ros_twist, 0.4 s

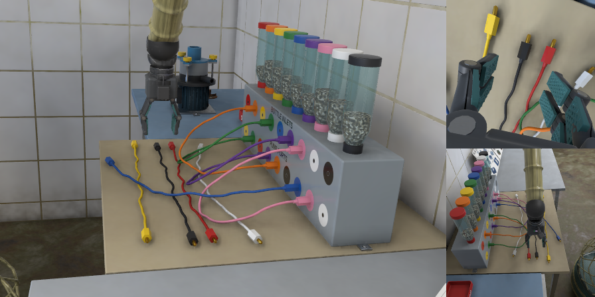R 645 60 77, 0 6 -100, 100 -9 -1, 70. Base. Camera 327 -1335 503, 32 89 -32, 94 -32 5

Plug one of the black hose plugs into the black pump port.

twist: {linear: {x: -0.003, y: 0.012, z: -0.041}, angular: {x: 0.00, y: 0.00, z: 0.02}}
gripper: {position: 0.070}
cmd_vel: {linear: {x: 0.000, y: 0.000}, angular: {z: 0.000}}
